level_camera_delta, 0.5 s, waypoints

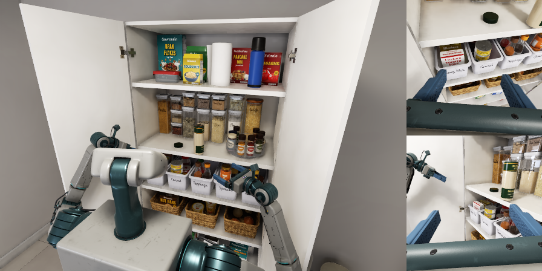R 109 472 822, -67 -3 74, 74 -11 66, 110. L -387 494 1086, 48 52 71, 82 1 -57, 86. Camera 1903, 1 35 94, 100 -2 0

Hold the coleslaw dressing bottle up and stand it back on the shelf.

R446498684484526502500 L597498597494503502500
